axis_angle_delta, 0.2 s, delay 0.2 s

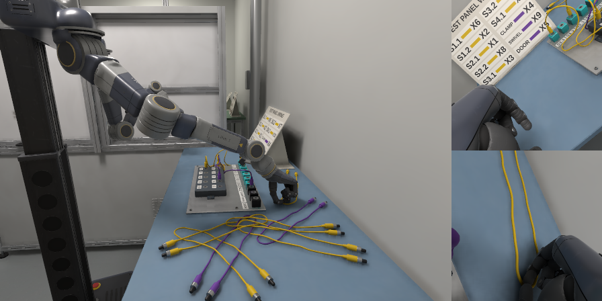R 650 -406 -3, 4 -25 -97, 99 17 0, 0, tips 18 39 106, 19 52 107, 7 43 72, -10 40 64, -21 39 58. L 420 292 175, 0 0 -100, -91 42 0, 13, tips 15 -27 125, 15 -66 125, 6 -44 75, -10 -40 66, -22 -39 59. Base. Camera 190 -1059 405, 34 90 -26, 93 -36 -1

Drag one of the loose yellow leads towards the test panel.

right position: -1.9 -1.9 0.9; rotation: -0.28 0.96 -0.11 0.3; thumb: 0.0 0.4 -0.2; index: 0.1 -0.4 -0.2; middle: 0.0 0.0 -0.5; ring: 0.0 0.0 -0.5; little: 0.1 0.0 -0.3
left position: 0.0 0.0 0.0; gripper: 1.3; thumb: 0.0 0.0 0.0; index: 0.0 0.0 0.0; middle: 0.0 0.0 0.0; ring: 0.0 0.0 0.1; little: 0.0 0.0 0.0
base: 0.0 0.0 0.0
